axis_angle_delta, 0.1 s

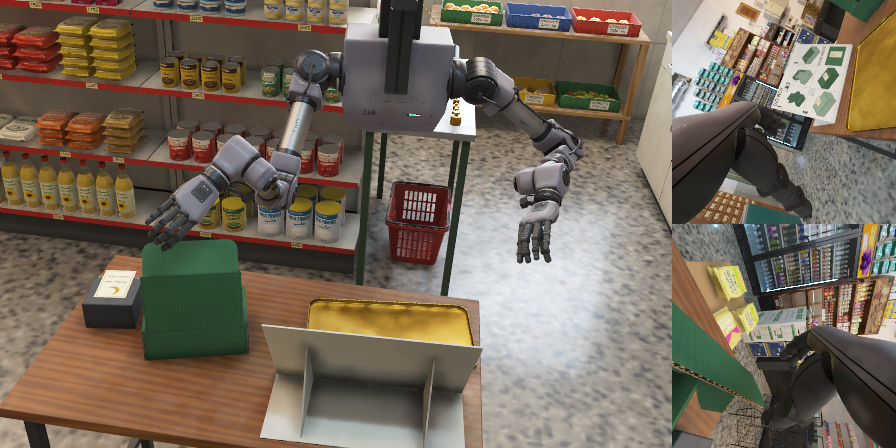R 629 -479 322, 5 -70 -71, 99 -5 12, 75, tips 15 2 124, 25 92 126, 5 92 125, -15 92 122, -37 90 109. L 480 345 224, 61 14 -78, -65 66 -38, 96, tips 15 12 123, 26 -105 124, 5 -106 125, -16 -106 122, -40 -102 103. Base. Camera 1900 -87 1137, -86 -3 -52, -5 100 4

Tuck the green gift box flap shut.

right position: 1.4 1.4 -0.8; rotation: 0.05 0.99 0.09 13.9; gripper: 7.5; thumb: 0.0 0.1 0.0; index: 0.0 0.0 0.0; middle: 0.0 0.0 0.0; ring: 0.0 0.0 0.0; little: 0.0 0.1 0.0
left position: 0.0 0.0 0.0; rotation: -0.67 0.55 -0.49 0.1; thumb: 0.0 0.0 0.0
